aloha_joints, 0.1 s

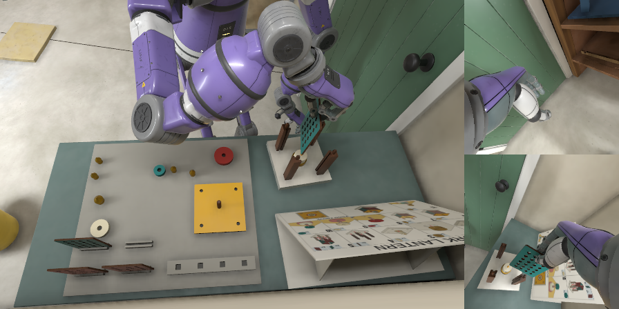R joints 91 20 -41 111 69 -96 14, 464 18 1127, 1 4 -100, 53 84 4, 0, tips 16 39 124, 24 52 126, 7 53 126, -10 43 56. L joints 31 35 -96 61 -17 -54 158, 168 302 471, -6 -6 -100, -64 -77 8, 40, tips 15 -19 124, 21 -74 125, 4 -74 125, -12 -75 122. Torso joints 451. Base. Camera 682 -299 1572, -41 22 -89, 43 90 2
[0.541, 0.603, -1.671, 1.068, -0.304, -0.950, 2.755, 0.42, 0.015, -0.019, 0.124, 0.021, -0.074, 0.125, 0.004, -0.074, 0.125, -0.012, -0.075, 0.122, 1.585, 0.358, -0.715, 1.932, 1.200, -1.681, 0.247, 0.00, 0.016, 0.039, 0.124, 0.024, 0.052, 0.126, 0.007, 0.053, 0.126, -0.010, 0.043, 0.056, 0.451, 0.000, 0.000, 0.000]

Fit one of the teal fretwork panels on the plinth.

[0.541, 0.605, -1.671, 1.071, -0.305, -0.951, 2.755, 0.42, 0.015, -0.019, 0.124, 0.021, -0.074, 0.125, 0.004, -0.075, 0.125, -0.012, -0.075, 0.122, 1.633, 0.228, -0.784, 1.799, 1.226, -1.625, 0.133, 0.00, 0.019, 0.059, 0.116, 0.021, 0.042, 0.121, 0.006, 0.043, 0.121, -0.010, 0.043, 0.056, 0.451, 0.000, 0.000, 0.000]
